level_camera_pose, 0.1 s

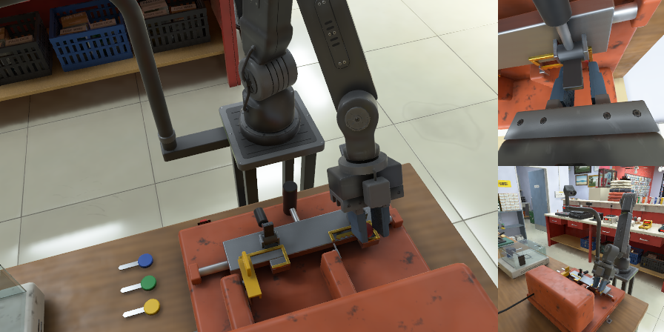R 152 594 377, 13 87 -48, 96 0 27, 24. Camera 659, -4 76 65, 100 6 0
R538649344513587452596500527024

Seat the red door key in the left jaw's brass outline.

R538649344513587452596500527000
